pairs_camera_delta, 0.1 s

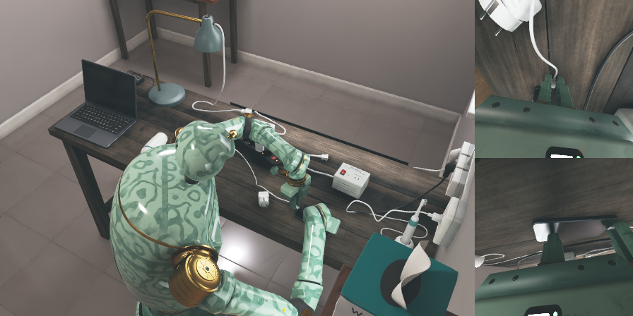R 303 225 1465, 31 22 92, -87 -33 37, 0. L 209 169 1542, 6 75 66, 71 -50 49, 11. Base. Camera 2029, -2 -72 -70

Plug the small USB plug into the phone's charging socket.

R: position x=-1 y=+7 z=+9 rotation rx=-0.5 ry=-0.8 rz=+0.5 | L: position x=+5 y=+2 z=-2 rotation rx=-0.5 ry=+0.3 rz=-0.4 grip=-10 | base forward=+0 left=+0 turn_left=+0.0
